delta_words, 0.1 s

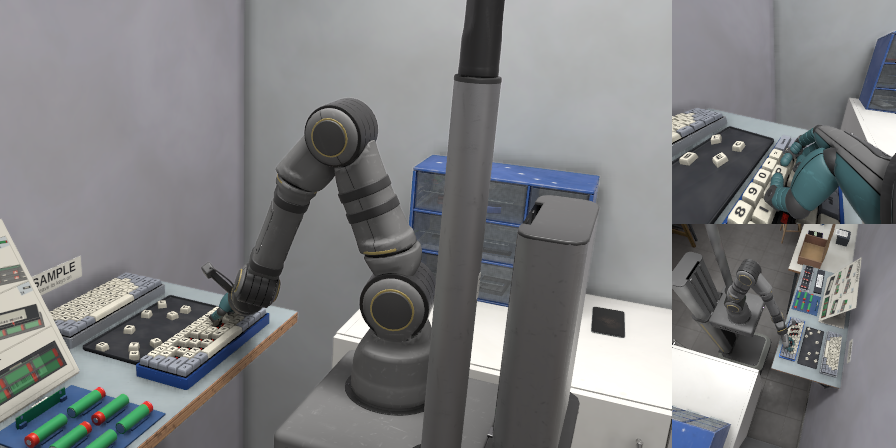R -200 603 1271, -64 72 25, 37 0 93, 5, tips 15 25 91, 16 49 92, 5 36 57. Base. Camera 635, 1 31 95, 100 -4 0

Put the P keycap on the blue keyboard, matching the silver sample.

R down 1 close 4t500502499i500498499m500500500 B500500500
